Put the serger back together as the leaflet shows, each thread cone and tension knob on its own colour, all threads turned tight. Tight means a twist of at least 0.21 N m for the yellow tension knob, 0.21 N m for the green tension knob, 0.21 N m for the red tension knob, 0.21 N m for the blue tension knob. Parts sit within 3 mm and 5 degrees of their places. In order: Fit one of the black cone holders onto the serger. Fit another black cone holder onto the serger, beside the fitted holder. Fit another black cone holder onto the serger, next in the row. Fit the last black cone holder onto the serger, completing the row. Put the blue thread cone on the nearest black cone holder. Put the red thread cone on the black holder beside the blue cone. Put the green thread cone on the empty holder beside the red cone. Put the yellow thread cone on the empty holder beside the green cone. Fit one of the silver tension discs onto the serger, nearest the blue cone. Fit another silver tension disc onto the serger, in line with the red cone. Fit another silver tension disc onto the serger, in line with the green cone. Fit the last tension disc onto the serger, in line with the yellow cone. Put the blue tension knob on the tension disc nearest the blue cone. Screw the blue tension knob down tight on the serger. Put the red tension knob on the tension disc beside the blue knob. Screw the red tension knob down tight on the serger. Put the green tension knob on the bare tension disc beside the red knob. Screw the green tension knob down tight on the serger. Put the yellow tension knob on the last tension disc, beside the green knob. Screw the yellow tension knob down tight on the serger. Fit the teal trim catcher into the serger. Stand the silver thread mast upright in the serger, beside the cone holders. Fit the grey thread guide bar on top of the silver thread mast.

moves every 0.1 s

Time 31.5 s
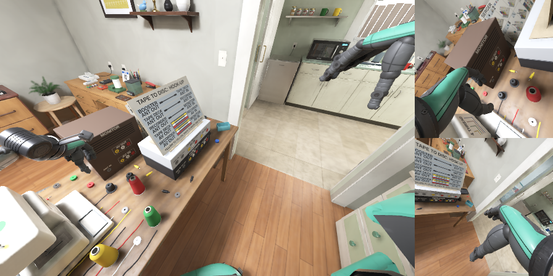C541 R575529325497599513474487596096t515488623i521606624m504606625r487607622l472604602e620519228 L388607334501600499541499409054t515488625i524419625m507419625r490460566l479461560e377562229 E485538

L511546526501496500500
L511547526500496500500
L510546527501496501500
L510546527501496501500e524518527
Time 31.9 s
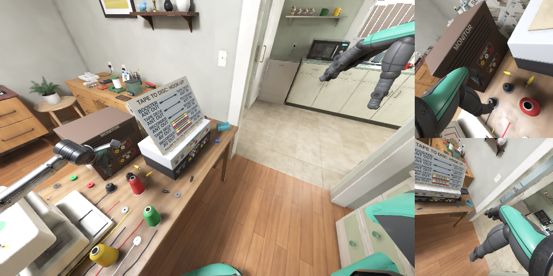C541 R575529325497599513474487596096t515488623i521606624m504606625r487607622l472604602e620519228 L393627345501600499546499411054t515488624i524419625m507419625r490460566l479461560e385572240 E485538

L509544525501495501500
L508539523501496501500
L507531517501497500500
L505521512
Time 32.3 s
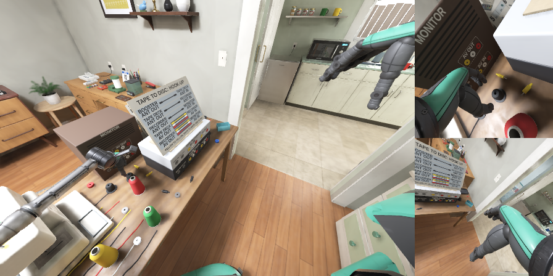C541 R575529325497599513474487596096t515488623i521606624m504606625r487607622l472604602e620519227 L396644354501600500551499414054t515488624i524419625m507419625r490460566l479461560e396578250 E485538

L502511506
L500503502500499501500
hold
hold
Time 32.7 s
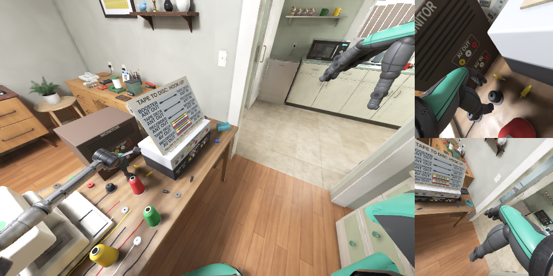C541 R575529325497599513474487596096t515488623i521606624m504606625r487607622l472604602e620519228 L397646356500600500552500415054t515488624i524419625m507419625r490460566l479461560e398579253 E485538

L500505500
L500511500
L501518499
L501521500t500497500i500503500m500503500
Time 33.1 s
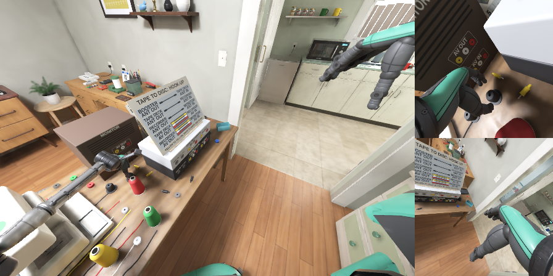C541 R575529325497599513474487596096t515488623i521606624m504606625r487607622l472604602e620519228 L397651356500600500552500415054t515488624i524419625m507419625r490460566l479461560e400580253 E485538

L501521500t501494500i500502500r500500499l500500499
L500517500t500498500i500502500r500500499
L500512500r500499500
L500506500t500501500r500500501
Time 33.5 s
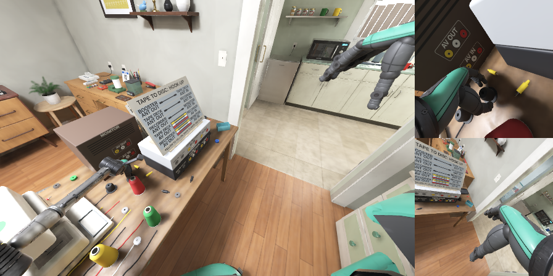C541 R575529325497599513474487596096t515488623i521606624m504606625r487607622l472604602e620519228 L397658356500600499552500414048t515484625i524421625m507421625r490460566l479461559e403582255 E485538

L500502500
hold
hold
hold
Lt500495500i500505500m500505500
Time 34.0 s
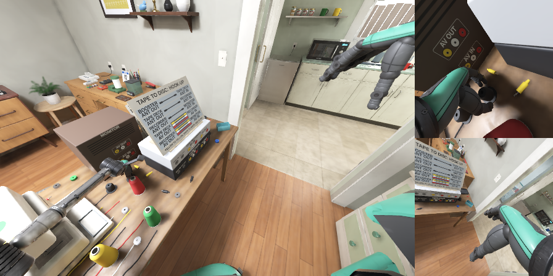C541 R575529325497599513474487596096t515488623i521606624m504606625r487607622l472604602e620519228 L397659356500600500552500415048t515485625i524421625m507422625r490460566l479461559e404582255 E485538

hold
Lt500495500i500505500m500505500
Lt500496500i500505500m500505500
Lt500496500i500505500m500505500
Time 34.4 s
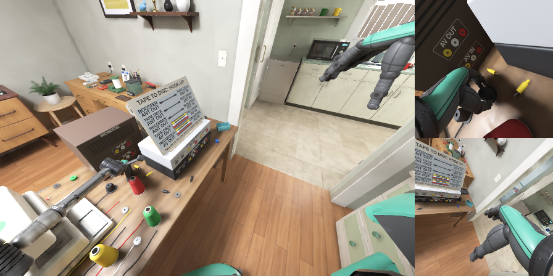C541 R575529325497599513474487596096t515488623i521606624m504606625r487607622l472604602e620519228 L397659356500600500552500415035t515479625i524428625m507429626r490460566l479461559e403582255 E485538

Lt500496500i500505500m500505500
Lt500495500i500505500m500506500
Lt500498500i500505500m500503500
Lt500500499i500505500m500500499
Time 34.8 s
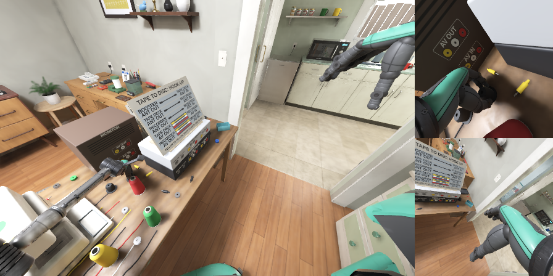C541 R575529325497599513474487596096t515488623i521606624m504606625r487607622l472604602e620519228 L397659356500600500552500415029t515477625i524433626m507432626r490460566l479461559e403582255 E485538

Lt500497499i500501500m500503499
Lt501489498i499502499m500505498r500500498
Lt501482496i499505498m499508497r500500497l500500497
Lt501480495i499508498m499510497l501500497
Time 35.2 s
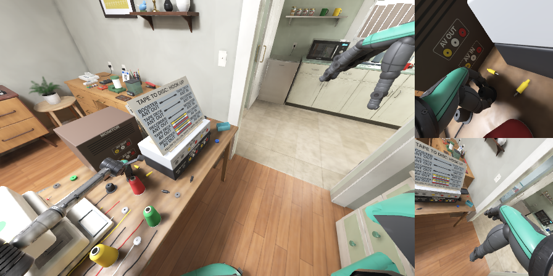C541 R575529325497599513474487596096t515488623i521606624m504606625r487607622l472604602e620519228 L397659356500600500552500415027t515475624i524434625m506433625r490460564l479461557e403582255 E485538

Li499508498r500500497
Lr500500497l501499498
Lr500500497l500500498
Lr500500497l500500498
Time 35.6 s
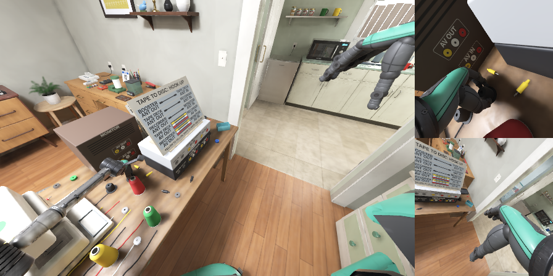C541 R575529325497599513474487596096t515488623i521606624m504606625r487607622l472604602e620519228 L397659356500600500552500415026t515475624i524434625m506433626r490460561l479461555e403582255 E485538

Lm500510496r500500497l500500498
hold
L500498500r500499498l500499498
L500493499
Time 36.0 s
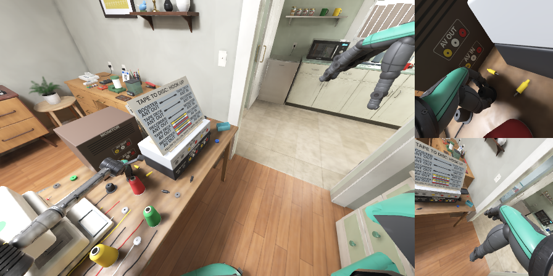C541 R575529325497599513474487596096t515488623i521606624m504606625r487607622l472604602e620519228 L397658356500600500552500414026t515475624i524434625m506433625r491460558l479460552e403582255 E485538

L499483497
L498472494500501500500r499499499l500499499e481492489
L498462488500502500500e474488483
L497455482500502500500
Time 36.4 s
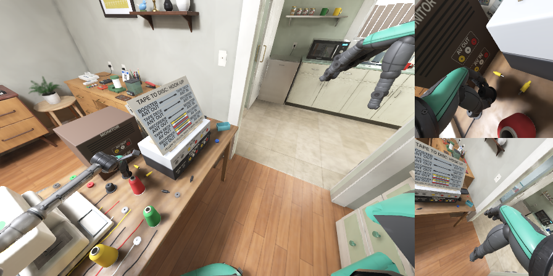C541 R575529325496599513474487596096t515488623i521606624m504606625r487607622l472604602e620519227 L397645352499600500550500414026t515475624i524434625m506433625r490459557l478459551e396579250 E485538

L496451476500503500500r500499499
L496450473500503499500
L496451471499504499500
L495451471499504500500
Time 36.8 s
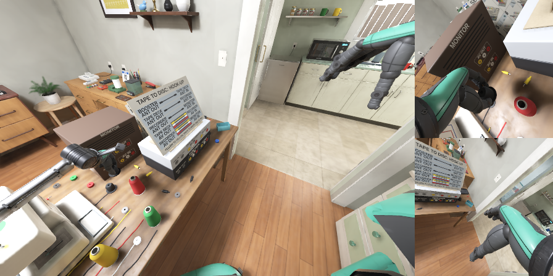C541 R575529325496599513474487596096t515488623i521606624m504606625r487607622l472604602e620519228 L395625341500600501546501411026t515475624i524434625m506433625r490458556l478459551e385573238 E485538

L495451471499504500500
L496451471499504499500e480472475
L496450471499504499500e482470475
L495449472500503500500e484470475
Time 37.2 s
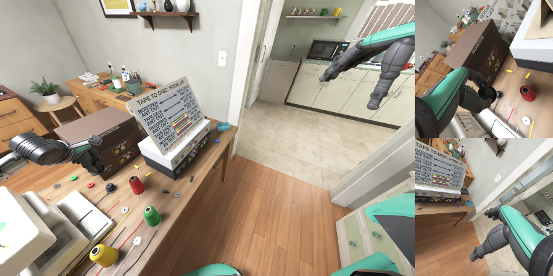C541 R575529325497599513474487596096t515488623i521606624m504606625r487607622l472604602e620519228 L393604329499600501542501409026t515475624i524434625m506433625r490458556l478459551e376562227 E485538

L496452472499503500500
L496454474499503499500
L497461478499503499500
L497472484
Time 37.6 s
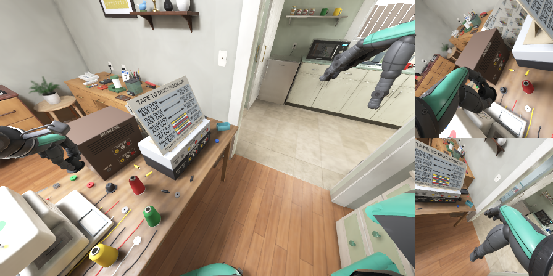C541 R575529325496599513474487596096t515488623i521606624m504606625r487607622l472604602e620519228 L392586319500600501538501408026t515475624i524434625m506433625r490458556l478459551e372551217 E485538

L498482490500502500500
L499492496500501500500
hold
L500500501
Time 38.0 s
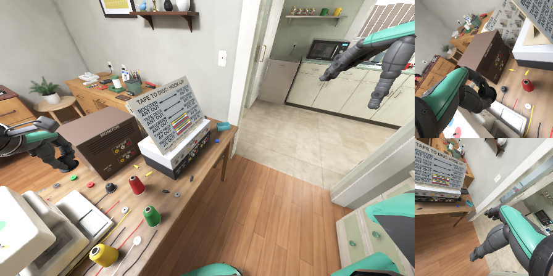C541 R575529325497599513474487596096t515488623i521606624m504606625r487607622l472604602e620519228 L391583317499600501538501407026t515475624i524434625m506433625r490458556l478459551e371548215 E485538

hold
B499502502
B495507509
B489515520
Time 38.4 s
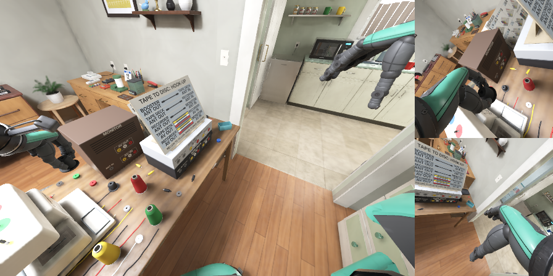C541 R575529325496599512474487596096t515488623i521606624m504606625r487607622l472604602e619519226 L391583317499600500538500407026t515475624i524434625m506433625r490458556l478459551e371548216 E485538

B483523529
B478529536
B475533542
B474535545
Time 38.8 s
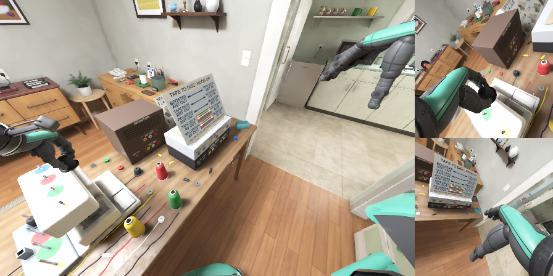C541 R575529325497599513474487596096t515488623i521606624m504606625r487607622l472604602e622519228 L391583317500600501538501407026t515475624i524434625m506433625r490458556l478459551e373548219 E485538

B475535544
B476532541
Lt500483496r500499499 B479527535
B484521527
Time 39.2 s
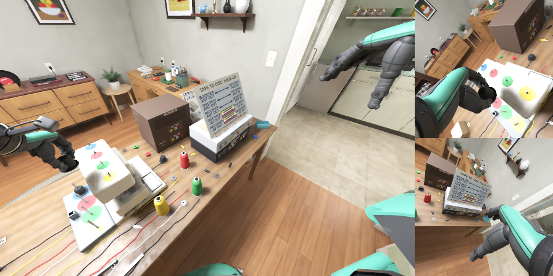C541 R575528325497599513474487596096t515488623i521606624m504606625r487607622l472604602e621519228 L392583317500600501538501407026t515475624i524435625m506433625r490458556l478459551e373548218 E485538

B490514518
hold
hold
hold
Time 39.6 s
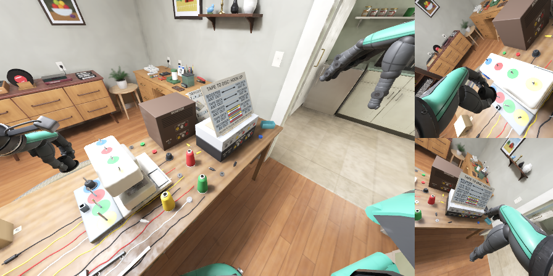C541 R575529325497599513474487596096t515488623i521606624m504606625r487607622l472604602e620519227 L391583317500600501538501407027t515475624i524435625m506433625r490457556l478459551e371548215 E485538

hold
hold
L498500498
L494505502500501500500
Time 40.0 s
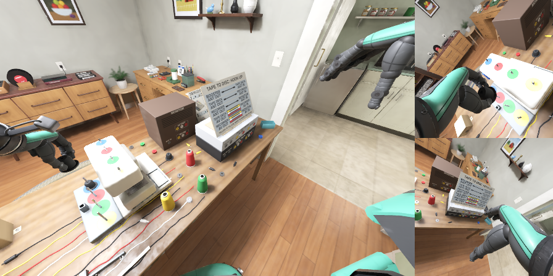C541 R575529325497599513474487596096t515488623i521606624m504606625r487607622l472604602e620519228 L391584318500600501537501407027t515475624i524435625m506433625r490457556l478459551e371548216 E485538

L489511506500503500500
L480516510500505500500
L471520512500506500500
L466521514501507500500
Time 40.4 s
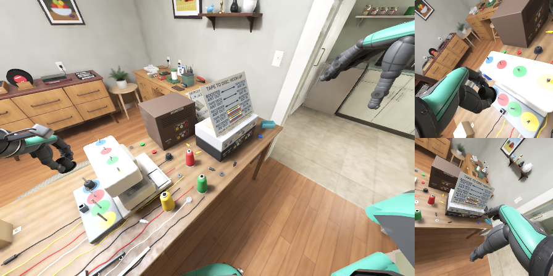C541 R575529325496599513474487596096t515488623i521606624m504606625r487607622l472604602e620519227 L383590321500600500532500405027t515475624i524435625m506433625r490457556l478459551e371549215 E485538

L466520514501508500500
L472523512501506500500
L481530509500504500500
L490539504
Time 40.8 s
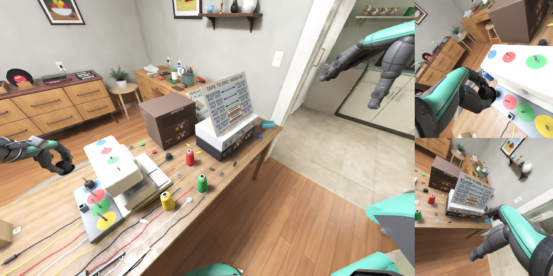C541 R575529325497599513474487596096t515488623i521606624m504606625r487607622l472604602e620519228 L371602326500600500522500403027t515475624i524435625m506433625r490457556l478459551e372553218 E485538

L497546501
L500548500
L500544500
L500533500
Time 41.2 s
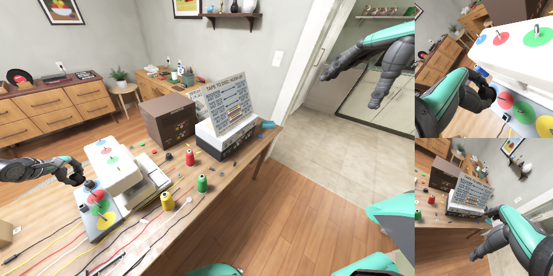C541 R575529325497599513474487596096t515488623i521606624m504606625r487607622l472604602e620519228 L371621326500600500522500403027t515475624i524435625m506433625r490457556l478459551e374559219 E485538

L501522500
L500511500t502482496m499511496
hold
hold
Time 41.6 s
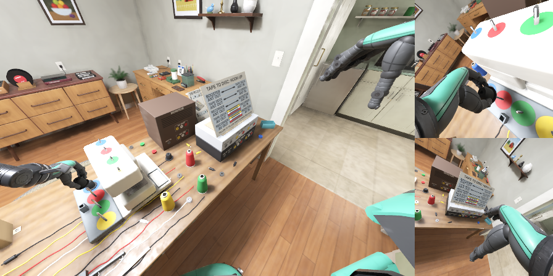C541 R575529325497599513474487596096t515488623i521606624m504606625r487607622l472604602e620519228 L371625326500600501522501403026t515475625i523435625m506433625r490457556l478459551e375561219 E485538

hold
hold
hold
L500500499
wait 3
L500502501
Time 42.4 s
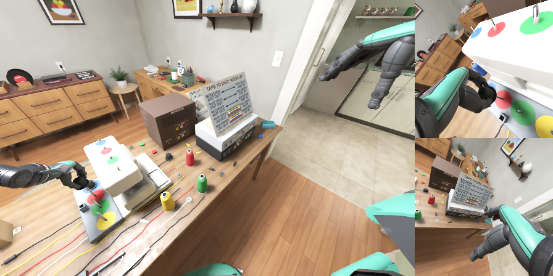C541 R575529325497599513474487596096t515488623i521606624m504606625r487607622l472604602e620519228 L371626326500600501522501403026t515475625i523435625m506433625r490457556l478459551e375561219 E485538

L501504501
L502508501499500500500
L502510501t500482495m500510496
L501510501
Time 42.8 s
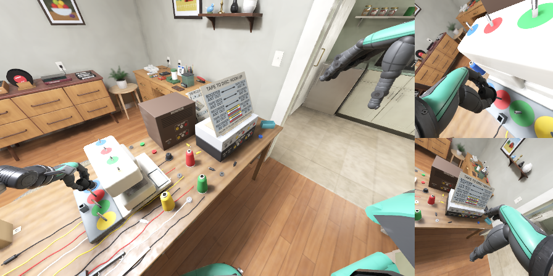C541 R575529325497599513474487596096t515488623i521606624m504606625r487607622l472604602e620519228 L371629327500600500522500403026t515475625i523435625m506433625r490457556l478459551e375563220 E485538

L500508500
hold
hold
L500500500
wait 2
L500501500
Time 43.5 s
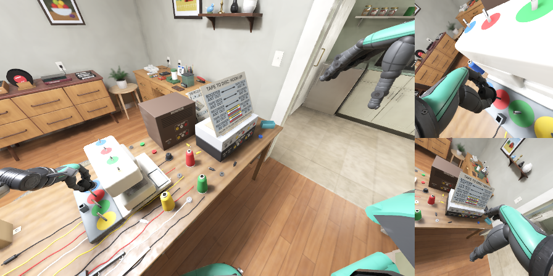C541 R575529325497599513474487596096t515488623i521606624m504606625r487607622l472604602e620519228 L371631327500600500522500403026t515475625i523435625m506433625r490457556l478459551e376564221 E485538

L500502500
L500504500
L500506500
L501509500
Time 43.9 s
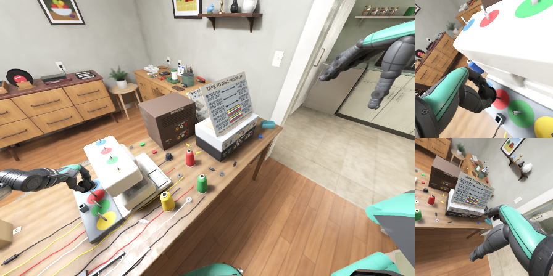C541 R575529325497599513474487596096t515488623i521606624m504606625r487607622l472604602e620519228 L371633327500600500522500403026t515475625i523435625m506433625r490457556l478459551e376565221 E485538

L501513500
L500519500
L500524500
L500526500e504508506
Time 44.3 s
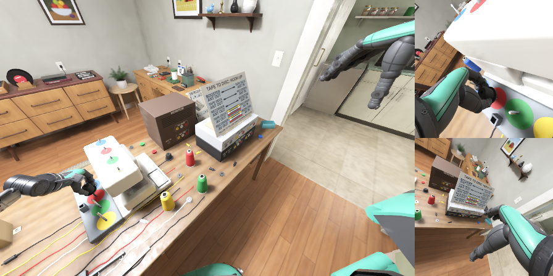C541 R575529325497599513474487596096t515488623i521606624m504606625r487607622l472604602e620519228 L371640327500600500522500403026t515475625i523435625m506433625r490457556l478459551e378568222 E485538

L500525500
L500521500
L500518500
L500512500
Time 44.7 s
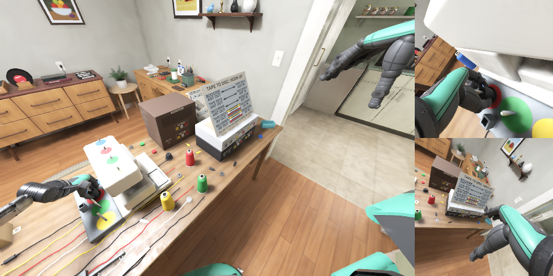C541 R575528325497599513474487596096t515488623i521606624m504606625r487607622l472604602e620519228 L372649326500600500522500403026t515475625i523435625m506433625r490457556l478459551e380571224 E485538

L500507500
hold
hold
hold
L500502500499500500500t500487497i499505498m500508497
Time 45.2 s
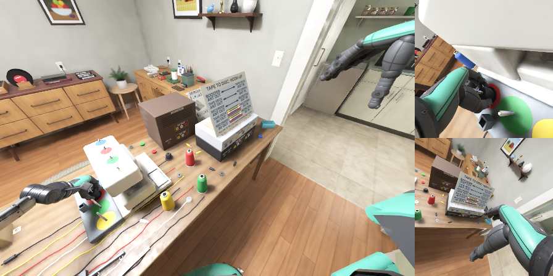C541 R575529325496599513474487596096t515488623i521606624m504606625r487607622l472604602e620519228 L371651327500600500522500403026t515476625i523435625m506434625r490457556l478459551e380572225 E485538

Lt500495499i500502499m500503499
Lt500501500i500499500m500499500
L500501499t500501500i500498500m500498500
Lt500501500i500498500m500498500
Lt500502500i500497500m500498500
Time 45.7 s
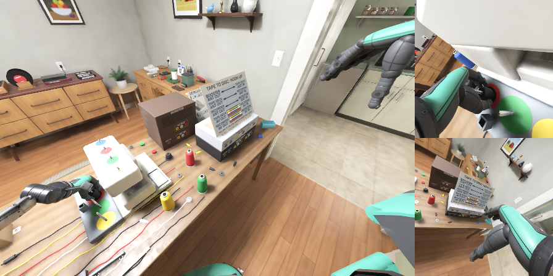C541 R575529325497599513474487596096t515488623i521606624m504606625r487607622l472604602e620519228 L372651326500600499522499403031t515478625i523433625m506431625r490457556l478459551e380572225 E485538

Lt500505500i500493500m500494500r500501501l500501501
Lt500506500i500492500m500493500r500503503l501502503
Lt500504500r500502506l500502505
Lt500501500i500497500r500501504
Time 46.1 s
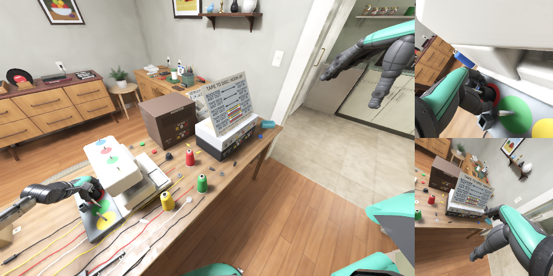C541 R575528325497599513474487596096t515488623i521606624m504606625r487607622l472604602e620519228 L372651326500600499522499403043t515483625i523425625m506425625r490460559l479461554e380572225 E485538

L500499500r500500503l500500502
L500494500r500500502l501500502
L500487500r500500502
L500477500r500500502
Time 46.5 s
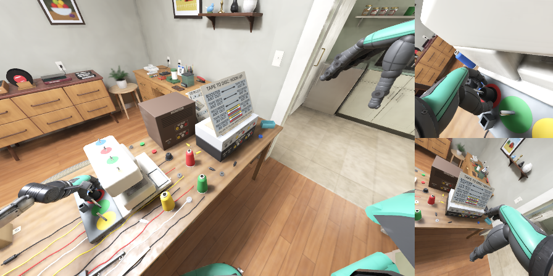C541 R575528325497599513474487596096t515488623i521606624m504606625r487607622l472604602e620519228 L372649326500600499522499403044t515483625i523424625m506424625r490460563l479461557e380571224 E485538

L500470500r500500502l500500502
L500466500r500500502
L500468500r500500502l500500502
L500474500
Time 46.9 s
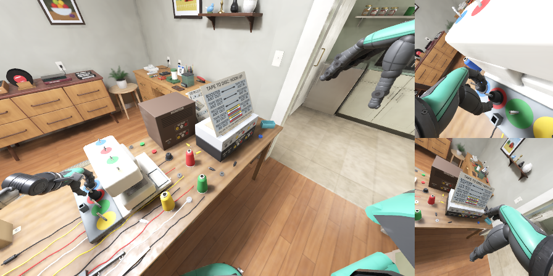C541 R575528325497599513474487596096t515488623i521606624m504606625r487607622l472604602e620519228 L372637326500600499522499403044t515483625i523424625m506424625r490460565l479461559e377566222 E485538

L500482500
L501491500
hold
hold
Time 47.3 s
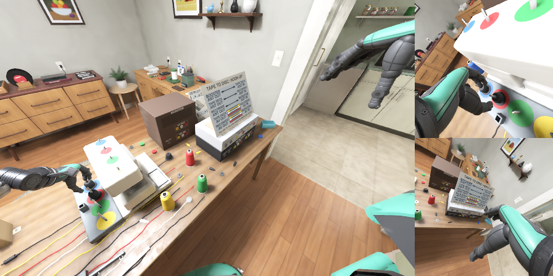C541 R575529325497599513474487596096t515488623i521606624m504606625r487607622l472604602e620519228 L372631326500600499522499403044t515483625i523424625m506424625r490460566l479461560e376564221 E485538

hold
L501493497500498500500t500505500i500495500m500495500
L502485492500496500500
L505475487500492500500
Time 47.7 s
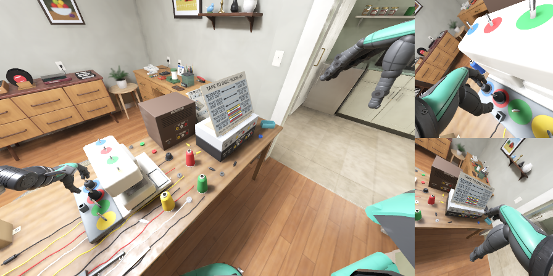C541 R575528325497599513474487596096t515488623i521606624m504606625r487607622l472604602e620519228 L372627324500600499526499404052t515487625i524420625m506420625r490460566l479461560e375562219 E485538

L507467484500487500500
L510462482500484500500
L511459481500482500500
L512458481499481500500
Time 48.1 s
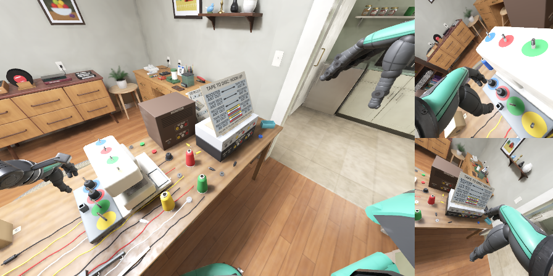C541 R575528325497599513474487596096t515488623i521606624m504606625r487607622l472604602e620519228 L377611317500600500549500413053t515488625i524419625m506419625r490460566l479461560e372554213 E485538

L512458481499481499500
L512458481499482499500
L512458481499482500500
L511460481499482500500
